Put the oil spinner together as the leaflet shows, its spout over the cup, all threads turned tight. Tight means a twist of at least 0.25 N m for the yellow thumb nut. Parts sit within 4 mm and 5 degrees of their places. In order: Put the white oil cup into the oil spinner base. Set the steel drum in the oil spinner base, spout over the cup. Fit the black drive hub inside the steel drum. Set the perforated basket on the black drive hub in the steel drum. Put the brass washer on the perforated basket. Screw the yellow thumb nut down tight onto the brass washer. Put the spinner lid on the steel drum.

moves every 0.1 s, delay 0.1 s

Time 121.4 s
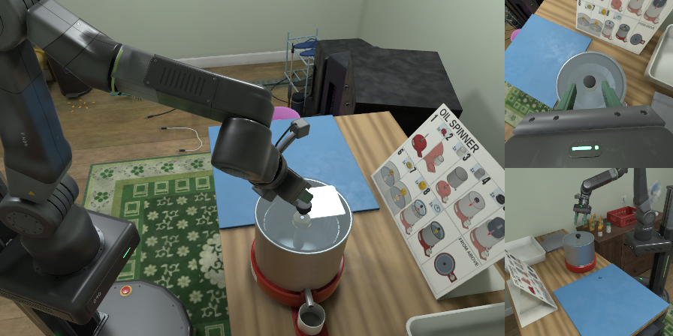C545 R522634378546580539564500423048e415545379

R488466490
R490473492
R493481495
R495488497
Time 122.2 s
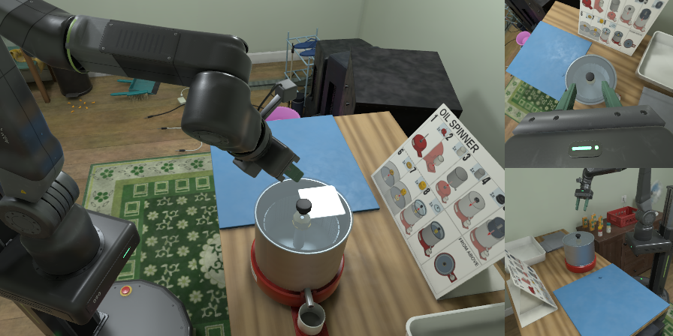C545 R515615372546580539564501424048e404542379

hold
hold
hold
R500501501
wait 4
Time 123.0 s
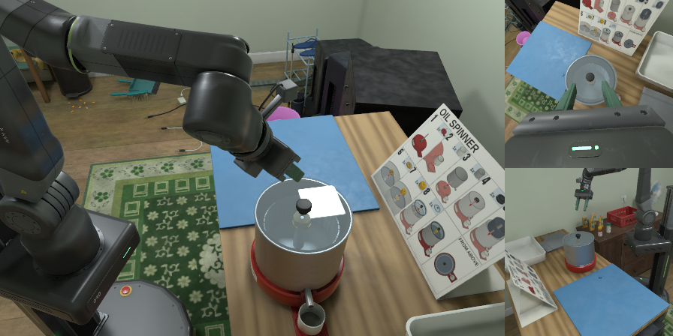C545 R516616373546580539564501424048e404542379

hold
hold
hold
hold
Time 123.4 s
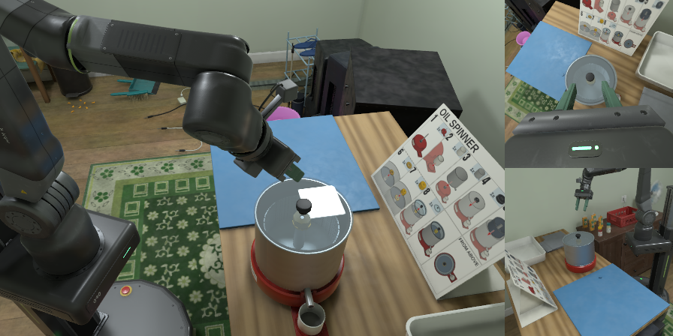C545 R516615373546580539564501424048e404542379

hold
hold
hold
hold
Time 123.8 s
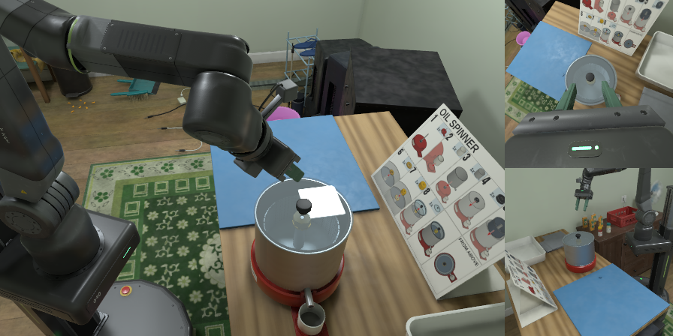C545 R516615373546580539564501424048e404542379

done
